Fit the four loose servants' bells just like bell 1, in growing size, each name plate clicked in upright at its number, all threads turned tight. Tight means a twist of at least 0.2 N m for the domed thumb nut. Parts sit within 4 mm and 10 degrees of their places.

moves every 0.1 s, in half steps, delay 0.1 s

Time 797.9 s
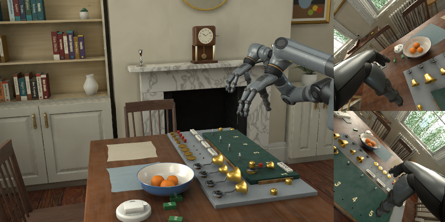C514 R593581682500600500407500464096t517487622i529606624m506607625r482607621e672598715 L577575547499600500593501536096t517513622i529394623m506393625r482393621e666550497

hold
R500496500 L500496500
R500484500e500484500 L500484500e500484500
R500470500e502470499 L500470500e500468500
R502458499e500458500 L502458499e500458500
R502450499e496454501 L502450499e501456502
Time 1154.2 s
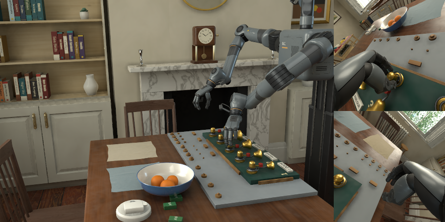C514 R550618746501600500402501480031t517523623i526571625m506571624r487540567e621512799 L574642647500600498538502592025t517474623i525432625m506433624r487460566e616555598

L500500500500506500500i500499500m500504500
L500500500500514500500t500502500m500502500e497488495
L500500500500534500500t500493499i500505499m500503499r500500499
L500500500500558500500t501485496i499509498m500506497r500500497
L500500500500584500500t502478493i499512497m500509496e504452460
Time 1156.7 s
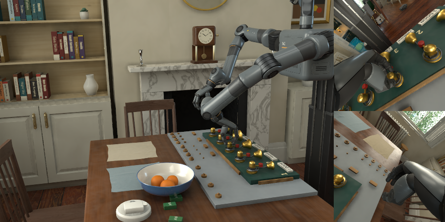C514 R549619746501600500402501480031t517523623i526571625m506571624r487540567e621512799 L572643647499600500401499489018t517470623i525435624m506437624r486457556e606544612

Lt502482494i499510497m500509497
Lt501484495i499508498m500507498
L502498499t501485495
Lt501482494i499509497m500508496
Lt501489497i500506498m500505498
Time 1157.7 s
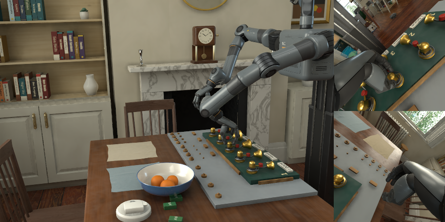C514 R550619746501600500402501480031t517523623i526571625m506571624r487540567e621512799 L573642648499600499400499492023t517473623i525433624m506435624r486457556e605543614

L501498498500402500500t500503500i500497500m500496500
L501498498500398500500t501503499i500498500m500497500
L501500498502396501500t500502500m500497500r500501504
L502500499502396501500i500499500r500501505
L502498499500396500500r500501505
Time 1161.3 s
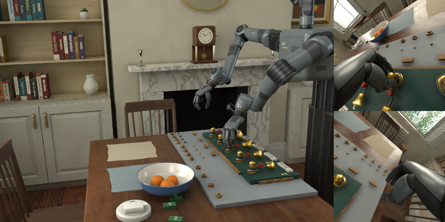C514 R550618746501600500402501480031t517523623i526571625m506571624r487540567e621512799 L574642647500600498574502567019t517471623i525435624m506437624r487460564e616547592

L500498500502612499500t502481494i499509497r500500497e518440452
L501500502502610499500t502479493i499510497m500510496r500500497e518442458
L501498502502610499500t502478492i499511497r500500497
L501498502502612499500
L501498502502612499500r500499497
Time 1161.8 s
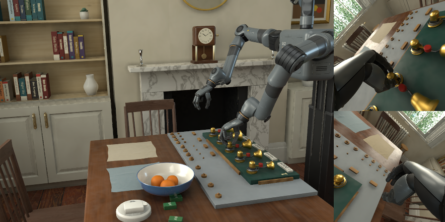C514 R550618746501600500402501480031t517523623i526571625m506571624r487540567e621512799 L574643647499600497595500469018t517470623i525435624m506437624r487459560e620532580

L501498502502612499500
L500500500501612498500
L500500500501610498500r500499499
L500500500501610498500
L501500502501610498500
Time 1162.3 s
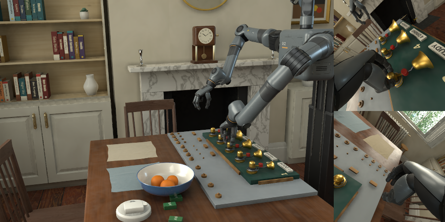C514 R550618746501600500402501480031t517523623i526571625m506571624r487540567e621512799 L573643647498600498519499402018t517470623i525435624m506437624r487458557e623537578

L501500502499610498500
L502500501499612498500
L502500501500612500500
L502500501500610500500
L502500501498608499500
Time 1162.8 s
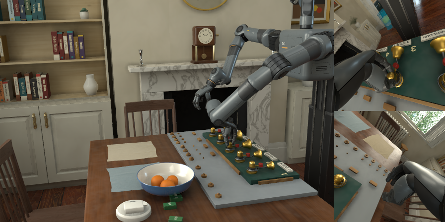C514 R550619746501600500402501480031t517523623i526571625m506571624r487540567e621512799 L573643647498600500424498436018t517470623i525435624m506437624r486458557e610543598

L502500501498598499500
L502500501498580501500
L502500499500546500500
Lt502481494i499510497m500509496r500499500
L502500499t502479493m500510496
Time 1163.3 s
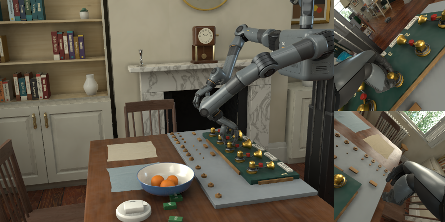C514 R550619746501600500402501480031t517523623i526571625m506571624r487540567e621512799 L572643647499600500400499509018t517470623i525435624m506437624r486458557e605543616

Lt502478492i499511496
hold
hold
L502498499t501488497i500506499m500506498
L502496499500494500500t500499500i500501500m500501500
L502494499500474500500t500501500i500499500m500499500
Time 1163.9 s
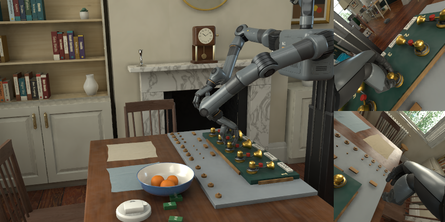C514 R550619746501600500402501480031t517523623i526571625m506571624r487540567e621512799 L572643647499600500400499509018t517470623i525435624m506437624r486457556e605543616

L502494499500454500500t500501500i500498500m500498500
L502494499500428500500t500501500i500498500m500498500
L501496498500406500500t501501500i500497500m500498500
L501498498500398500500t501503500m500497500
L501500498501396502500m500497500e538488409
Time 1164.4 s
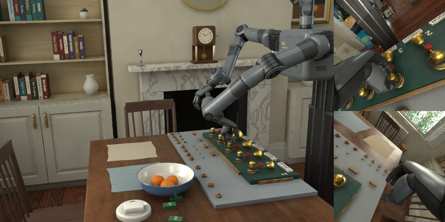C514 R550619746501600500402501480031t517523623i526571625m506571624r487540567e621512799 L573642647499600499410499457024t517474623i525432624m506434625r486457556e608543605

L502500499501396502500t500502500i500499500m500497500r500502504
L502498501502396499500i500499500r500501505
L501498502502396499500t499501500i500499500m500498500r500501505
L500500500501396502500r500501505
L502500499501396502500r500501505
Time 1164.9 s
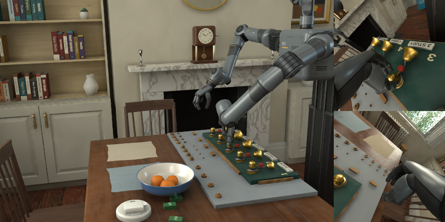C514 R550618746501600500402501480031t517523623i526571625m506571624r487540567e621512799 L573642647500600498485498401029t517476623i526430624m506430625r487458561e620540583

L502498501502396501500r500501504
L501498504502396501500
L499500504501396502500e475458517
L499500502500396500500
L499500498498396501500e481506522
